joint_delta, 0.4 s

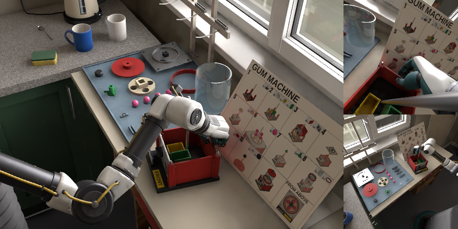R joints 29 48 86 35 -77 35, 540 -547 97, 13 16 -98, 81 -58 1, 0, tips 16 40 124, 22 56 124, 4 54 123, -10 40 66, -21 39 59. Torso joints 362. Base. Camera -264 -908 969, 64 39 -66, 52 -85 0

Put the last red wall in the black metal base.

R500502501502499501507t500496500i500505500m500504500r500500499l500500500 B500500500
